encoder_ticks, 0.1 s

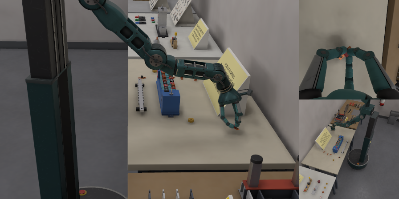R joints -9 39 44 13 -50 106, 674 51 49, 32 -40 -86, -41 -87 26, 6, tips 0 -15 151, 3 2 150, -13 8 152. Torso joints 740. Base. Camera 495 -1419 856, -12 89 -44, 99 15 3
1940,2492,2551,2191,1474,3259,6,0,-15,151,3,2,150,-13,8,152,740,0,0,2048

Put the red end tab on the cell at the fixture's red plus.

1940,2496,2537,2193,1483,3256,0,0,-7,148,-3,-2,146,-3,1,146,764,0,0,2048
